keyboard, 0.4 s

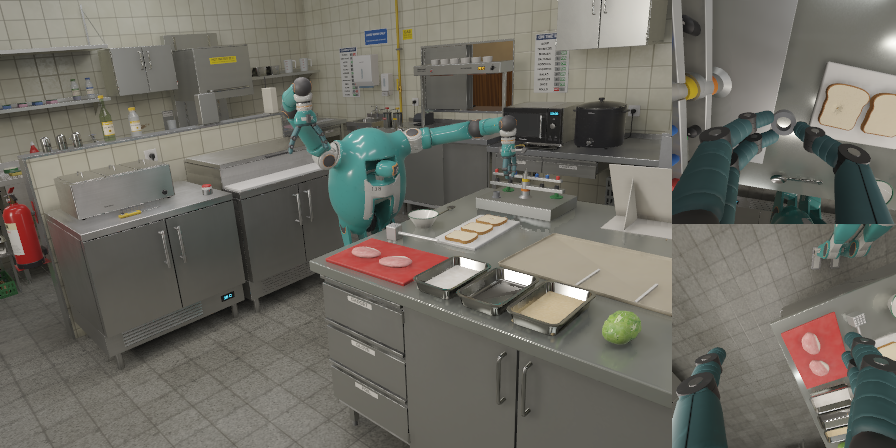R -141 350 2042, 0 100 0, 92 0 40, 126, tips 0 -75 146, 12 74 147, -12 74 147. L 738 598 2294, 3 100 -2, -61 0 -79, 18, tips 0 19 145, 12 -19 147, -12 -13 146. Base. Camera 792, -3 32 95, 100 9 0

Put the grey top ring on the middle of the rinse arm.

L> d60 r36 w55 l1 x15
